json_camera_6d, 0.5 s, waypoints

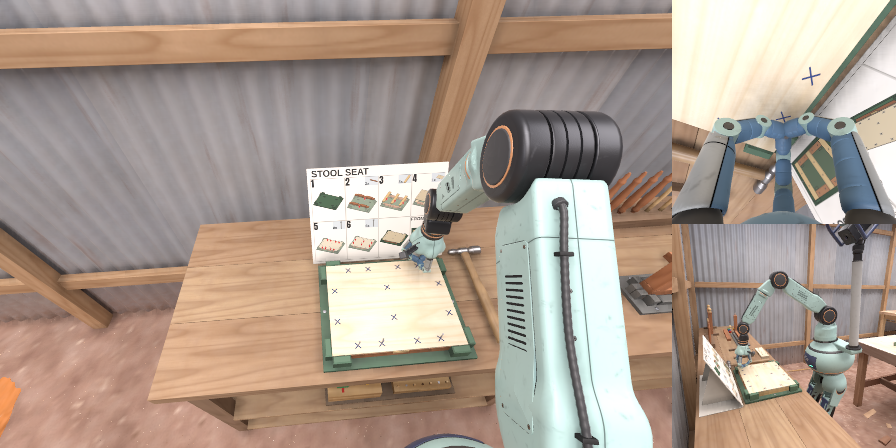R 246 112 869, -1 62 79, -8 -78 62, 0, tips 0 -5 132, 7 3 132, -6 3 132. Base. Head -5 48. Camera 1564, 0 -67 -74
{"arm": {"position": [0.246, 0.112, 0.869], "rotation": [-0.997, 0.061, -0.056, -0.083, -0.784, 0.615], "gripper": 0.000, "thumb": [0.000, -0.005, 0.132], "index": [0.007, 0.003, 0.132], "middle": [-0.006, 0.003, 0.132]}, "base": [0.000, 0.000, 0.000], "head": [-0.086, 0.839]}

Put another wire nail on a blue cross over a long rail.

{"arm": {"position": [0.245, 0.114, 0.875], "rotation": [-0.997, 0.058, -0.059, -0.079, -0.882, 0.464], "gripper": 0.019, "thumb": [0.000, 0.012, 0.116], "index": [-0.017, -0.010, 0.106], "middle": [0.018, -0.010, 0.106]}, "base": [0.000, 0.000, 0.000], "head": [-0.086, 0.839]}
